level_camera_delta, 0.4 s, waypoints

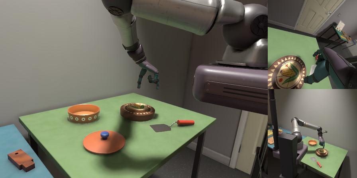R 88 186 840, -3 100 -2, 99 3 15, 57, tips 15 -2 124, 15 96 125, 6 44 74, -10 40 66, -21 39 59. Base. Camera 354, 2 24 97, 100 -7 0

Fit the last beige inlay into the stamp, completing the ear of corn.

R503499496501500498501t500500500i500500500m500500500r500500499l499500500 B500500500
